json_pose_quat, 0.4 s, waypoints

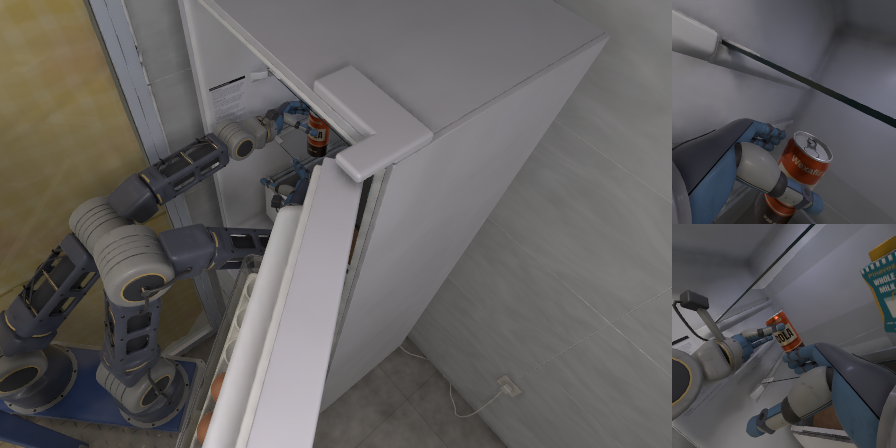R 653 -368 435, 69 71 -11, 72 -70 0, 81, tips 12 -7 104, 18 86 105, 3 87 105, -10 87 103. L 804 -421 477, 20 -94 -27, -98 -21 0, 81, tips 13 9 104, 17 -85 105, 3 -86 105, -10 -84 102. Camera -19 -483 1230, 57 -3 -82, 9 -99 10
{"right": {"position": [0.653, -0.368, 0.435], "rotation": [0.259, -0.686, -0.289, -0.615], "gripper": 0.081, "thumb": [0.012, -0.007, 0.104], "index": [0.018, 0.086, 0.105], "middle": [0.003, 0.087, 0.105], "ring": [-0.010, 0.087, 0.103]}, "left": {"position": [0.804, -0.421, 0.477], "rotation": [0.380, 0.619, -0.500, 0.471], "gripper": 0.081, "thumb": [0.013, 0.009, 0.104], "index": [0.017, -0.085, 0.105], "middle": [0.003, -0.086, 0.105], "ring": [-0.010, -0.084, 0.102]}}

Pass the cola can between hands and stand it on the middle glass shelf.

{"right": {"thumb": [0.012, -0.008, 0.104], "index": [0.018, 0.087, 0.105]}, "left": {"position": [0.764, -0.359, 0.476], "rotation": [0.381, 0.619, -0.501, 0.470], "gripper": 0.080, "thumb": [0.013, 0.008, 0.104], "index": [0.017, -0.086, 0.105], "ring": [-0.010, -0.086, 0.102]}}
